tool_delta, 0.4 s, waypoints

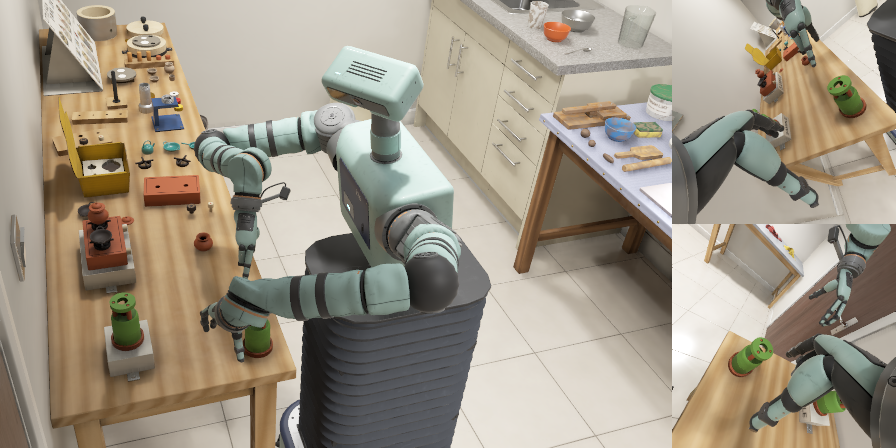R -119 991 1194, 0 100 0, -6 0 -100, 61, tips 12 -11 103, 13 89 104, 5 36 62. L -138 970 946, 1 100 0, 64 0 -77, 81, tips 13 10 103, 18 -89 104, 3 -90 105. Base. Camera 1164, 4 59 81, 100 -7 0

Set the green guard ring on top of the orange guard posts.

done
